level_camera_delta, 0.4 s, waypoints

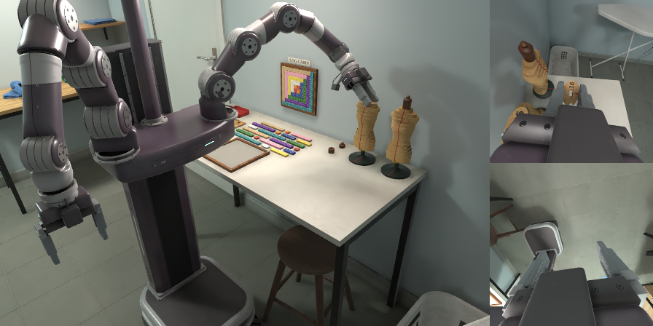R -391 509 584, 0 100 0, -74 0 -67, 94. L 420 454 1207, 41 64 -66, -83 -5 -56, 29. Base. Camera 1514, -3 49 87, 100 6 0

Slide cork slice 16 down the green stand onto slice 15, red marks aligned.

R500500501500500500500 L531450610516497504490 B500500500
